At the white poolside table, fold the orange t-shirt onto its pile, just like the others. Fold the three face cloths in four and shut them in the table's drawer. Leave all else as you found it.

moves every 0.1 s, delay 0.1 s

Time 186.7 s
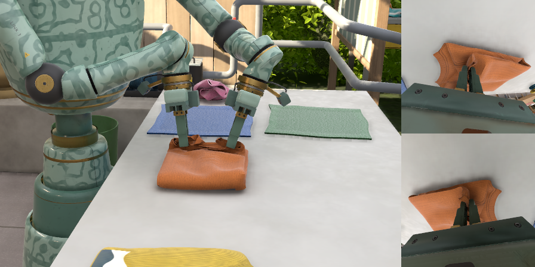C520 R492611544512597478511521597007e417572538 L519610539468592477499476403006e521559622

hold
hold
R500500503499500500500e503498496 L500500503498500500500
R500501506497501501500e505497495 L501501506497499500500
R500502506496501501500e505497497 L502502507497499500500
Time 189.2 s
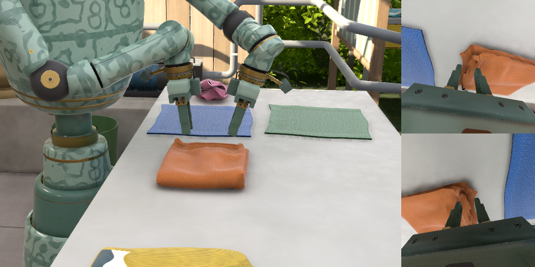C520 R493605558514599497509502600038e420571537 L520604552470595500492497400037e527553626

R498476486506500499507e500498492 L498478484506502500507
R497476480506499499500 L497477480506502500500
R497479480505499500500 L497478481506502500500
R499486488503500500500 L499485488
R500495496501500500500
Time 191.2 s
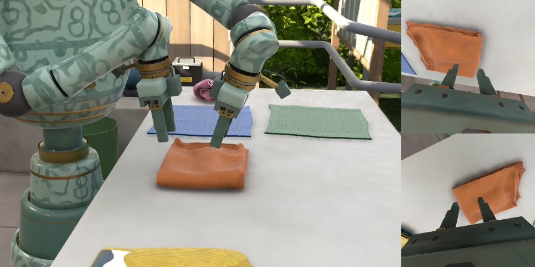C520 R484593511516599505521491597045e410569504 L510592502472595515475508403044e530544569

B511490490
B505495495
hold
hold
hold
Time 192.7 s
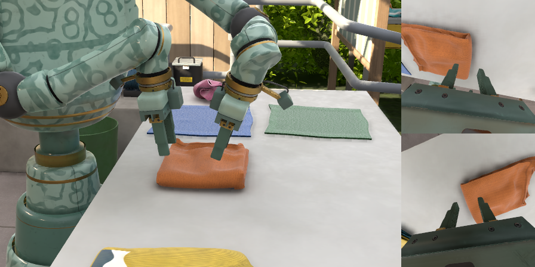C520 R486598504515598509517488598045e409569500 L512596497472594517478511403044e529545560

R506515500502495499500e501500503 L506514504502496500500
R505516500503494499500e500500499 L505515504502496499500
R503516499502495499500e500500499 L503516504502496499500
R502516500502496500500e499501501 L502517503502497499500
R501516500e499501500 L502516502
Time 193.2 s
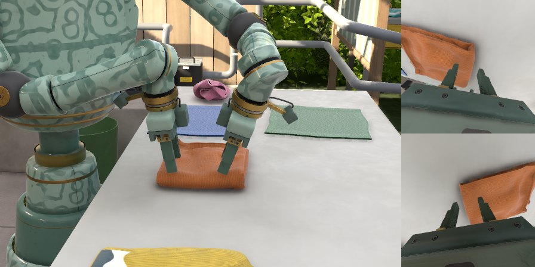C520 R488606504515598515507484598045e410569502 L514605499471594519485516402044e528548561

R501516500e498501499 L501516501
R500515500e497501499 L500515501500499500500
R500514501500500499500e497501500 L500514501
R500513501 L500512501
R500511501 L500510501
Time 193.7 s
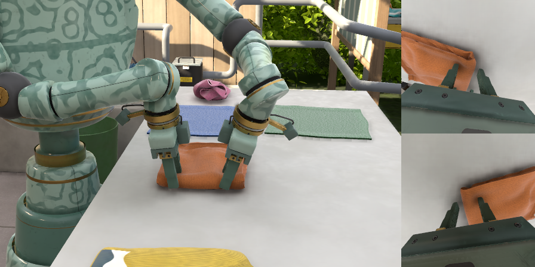C520 R489615504515598516506483598045e409569502 L515613499471594520486517402044e525551560

L500506501
R499502500
hold
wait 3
R500501501 L500500502
R500501503500500500493 L500500503500500500493
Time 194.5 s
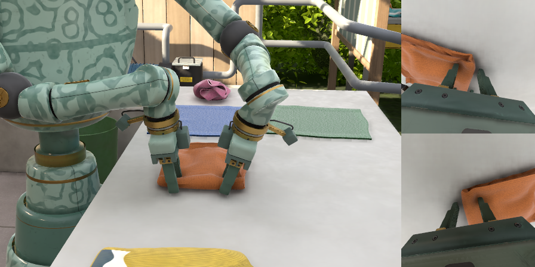C520 R489617504516597516506483598045e409570503 L515615500471594520486516402044e524552560

R500501504 L500500503
R500501504500500500488 L500500503500500500492
R500500502 L500500503
R500501501500500500493 L500500503500500500492
R500501501 L501500504
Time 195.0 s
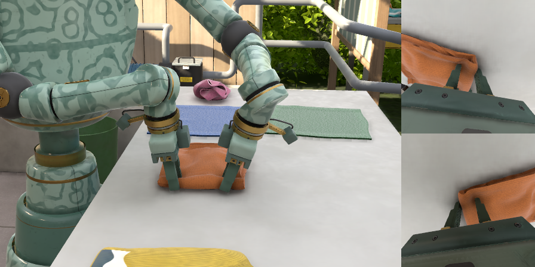C520 R489617505516597516506483598032e409570504 L515615501471594520486517402033e524552562

L501501504
hold
hold
hold
hold
R500501500499500500492 L500500500500501500493
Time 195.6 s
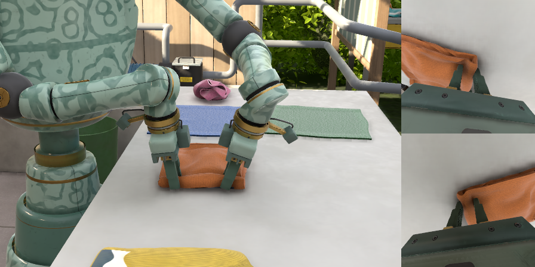C520 R489617506516597517506482598026e409570504 L515615502471594520487517402025e525552563

hold
R499502500500500501490
R499502499
R499502499500500500507e499500497
R499502500e499501497
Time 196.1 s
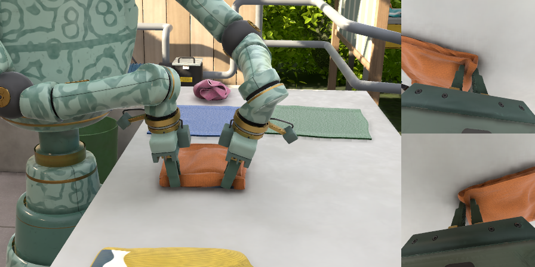C520 R489616506515597517506482598015e409570504 L515615502471594520486517402019e525552563

L499501500
hold
hold
R500502500499500500492 L500501500500500500494
hold
hold
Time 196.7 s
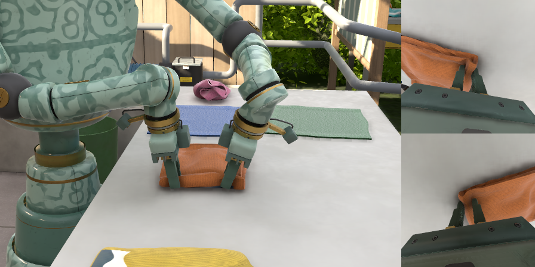C520 R489617505516597516506483598020e409570503 L515615502471594520486517402015e525552563

R499503499500500501500
R499503499500500501493 L500501499500500500493
R499503499500500500493
L499502500500500500495
L499503500499500500495
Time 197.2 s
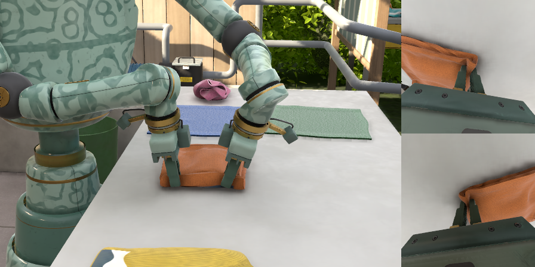C520 R489616506516597516506483598009e409570503 L515615502471594520486517402010e525552562

L500503500500500500495
L500502500500500500495
hold
hold
hold
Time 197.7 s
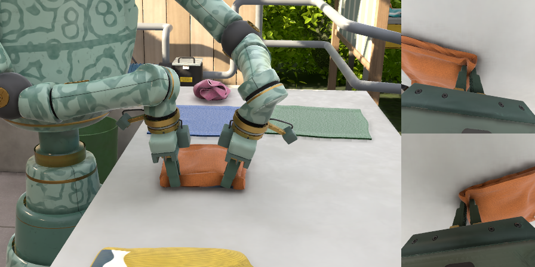C520 R489616506516597516506482598009e409570503 L515615502471594520486516402008e524552562

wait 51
R499496499499500501500 L500495500
R499488498498500501500 L500488499499499500500
R499482498497500500500 L500482498498499501500
R500478499497500500500e503497499 L500478497497499501500
R500475500498500501500e506497502 L500475497497500500500
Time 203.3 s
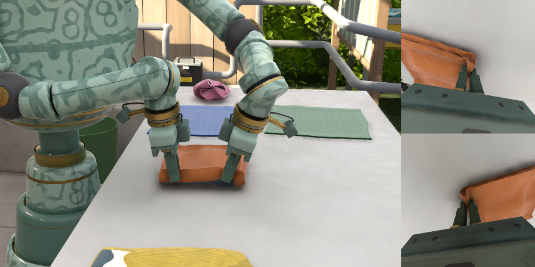C520 R489612505515598514506485599007e409569501 L515611501471594518487515402008e526551564

R500474500498501501500e507496501 L500474498498500500500
R500474500497501501500e506496499 L499475498498499501500
R500474500497500500500e507494497 L500474498498499501500
R500474501497500500500 L499474499497499500500
R500474501497501501500 L500474499
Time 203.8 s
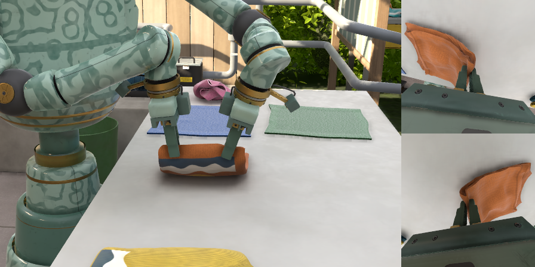C520 R489599505515598509507490599007e412567501 L515598500470594513488510401008e531546566

R500475501 L500476500498500501500
R500477501498500500500 L500477500498500501500
R499480502498500500500 L499480500498499500500
R499482502498500501500 L499482500498499500500
R500489501 L500489500
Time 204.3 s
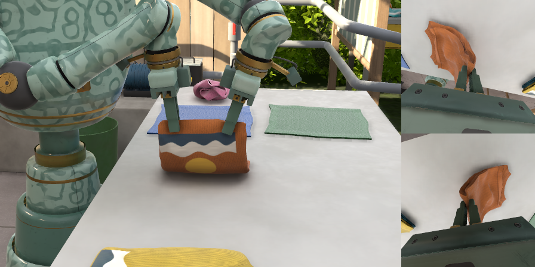C520 R489586505514599505508494600007e416562495 L515585500470595509489506401008e535540567

R500496500
hold
hold
L499499500
R500496500e499496499 L499496500e500495500
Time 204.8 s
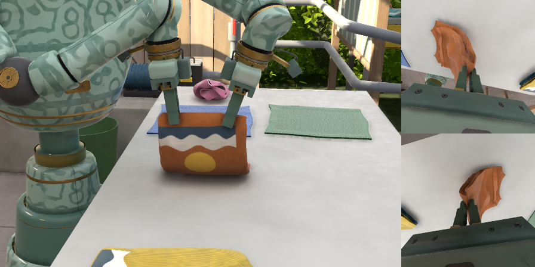C520 R489583505514599504508495600007e417560493 L515582500470595508489505401008e536538568

R500490500e499489500 L499489500e501484501
R499482500e498482502 L500482500e501474501
R499476501e499477502 L500476501e501468501
R499473501e500475501 L500473501e501468501
R500475501e499477502 L499476501e500472501
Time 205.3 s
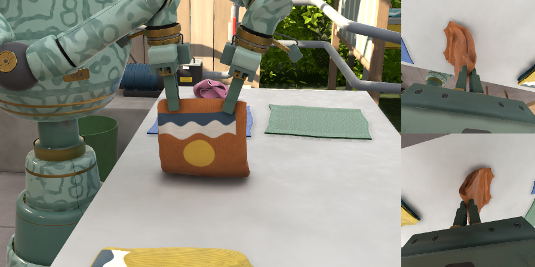C520 R489575505514599504508495600007e417553494 L515574500470595508489505401008e537529568

R500478500e499478503 L499479500e499475501
R500480500e498479503 L499480500e498476500
R499480501e498479503 L500479500e498476500
R499479501e498479503 L500479501e498476501
R500478500e499478503 L500478500e498476500
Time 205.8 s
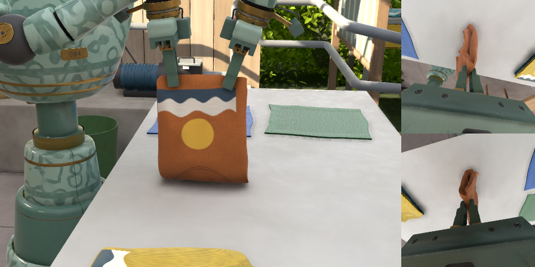C520 R489564505513599504508495600007e417541495 L515562500470595508489505401008e536515568

R500479500e499479503 L500479500e498477500
R500481500e498480503 L499481500e498478500
R500482500e498480503 L499482500e498478500
R499486500e497482505 L500486500e497480500
R499492500e497490504 L500493500e498488500
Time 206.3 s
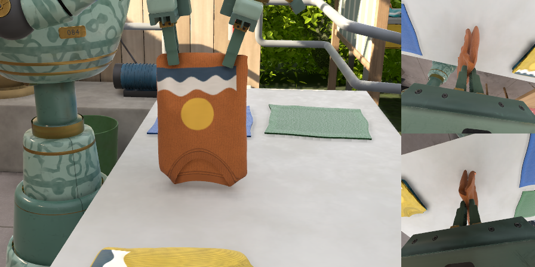C520 R489553505513599504508495600007e416530496 L515552499470595508489505401008e535502568

Re499497502
hold
R500499500
hold
hold
hold
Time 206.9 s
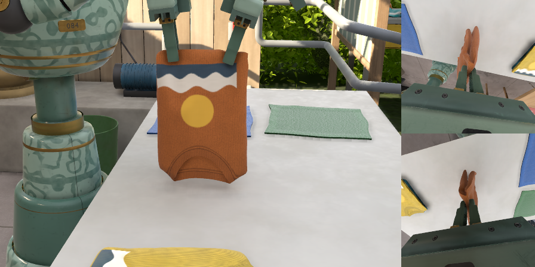C520 R489552505513599504508495600007e416527498 L515551499470595508489505401008e535499568

hold
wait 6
R499499495500498499500 L499498498500497500500
R499498489500495499500 L499498495500494500500
R498498484500493499500 L499498492500492500500
R498498482499491500500 L499498491500491500500
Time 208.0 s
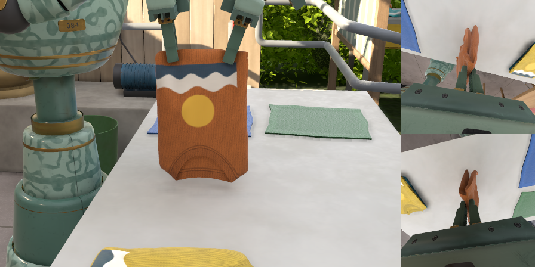C520 R489552502514599504503495600007e415527497 L515551498469595506495505400008e535499568

R499497481499490500500 L498497490499490500500
R499496480499490500500 L498497490499489500500
R499497478500489500500e499495492 L498497489499488500500
R499497476499488500500e500495494 L498497487499488500500
R499497475499487500500e501495494 L497497486499487500500
